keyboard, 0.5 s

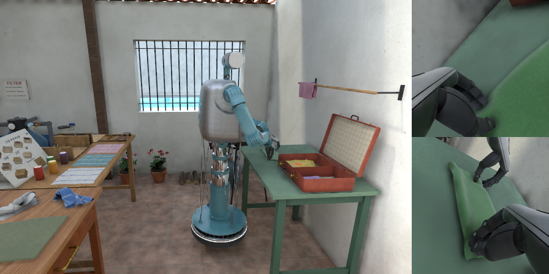R 486 662 1746, 0 100 0, 70 0 71, 0, tips 16 47 123, 25 51 125, 6 48 125. L 574 663 1942, 0 100 0, -100 0 6, 24, tips 14 -27 124, 21 -65 126, 4 -66 126. Base. Camera 682, 0 27 96, 100 0 0

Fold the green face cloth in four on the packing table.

L> a5 w1 x19 thumb 0 -6 0 index 0 11 0 middle 0 10 1
